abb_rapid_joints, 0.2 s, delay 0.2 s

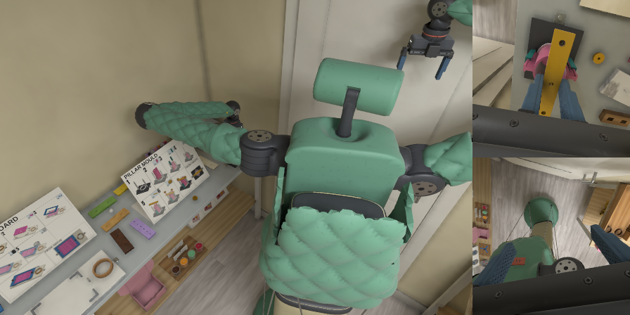R joints 10 132 37 135 151 -87 54, 348 -235 782, 0 0 -100, 0 -100 0, 110. L joints 79 70 -104 107 -102 68 13, 667 480 153, 0 0 -100, 45 89 0, 24. Torso joints 878. Base. Camera -651 135 1289, 70 18 -69, 21 -98 -4
T_ROB_R: MoveAbsJ [10.5,131.6,36.8,135.0,151.1,-87.2,54.2], vmax, fine, tool0;
T_ROB_R: g_MoveTo 110.0;
T_ROB_L: MoveAbsJ [79.1,70.5,-104.0,107.0,-101.8,67.7,12.8], vmax, fine, tool0;
T_ROB_L: g_MoveTo 23.7;
Set_torso [878.4];
Set_base [0.0,0.0,0.0];

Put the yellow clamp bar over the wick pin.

T_ROB_L: MoveAbsJ [78.0,70.0,-104.1,106.2,-102.3,66.7,12.8], vmax, fine, tool0;
T_ROB_L: g_MoveTo 0.4;
